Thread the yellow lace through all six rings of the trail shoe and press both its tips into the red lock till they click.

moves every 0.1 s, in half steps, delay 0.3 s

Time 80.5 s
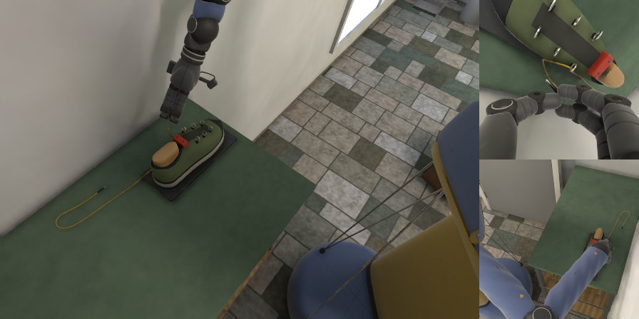C558 R461669393462584462495457410000t500493659i515506661m485505659e570550484

R534508489482498511500
R525510483
R514508488
hold
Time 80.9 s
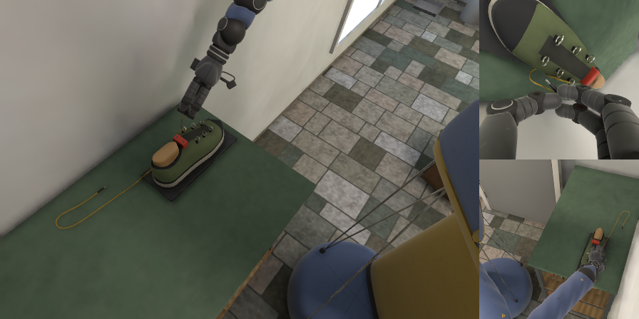C558 R471669394452569446504440420000t500493659i515506661m485505659e591555492

hold
hold
hold
hold
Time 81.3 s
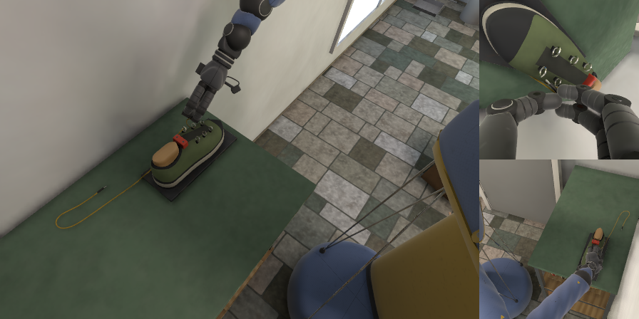C558 R473670393451567444505438421000t500493659i515506661m485505659e594556493

hold
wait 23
R492490508
R481486517
R475488519508500494500
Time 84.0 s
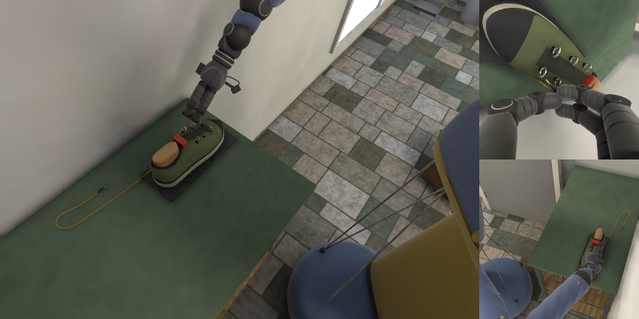C558 R473670393451567444505438421000t500493659i515506661m485505659e594556493

R474492515516502489500
R468496505523502483500
R464500497527504477500
R460502489531504475500
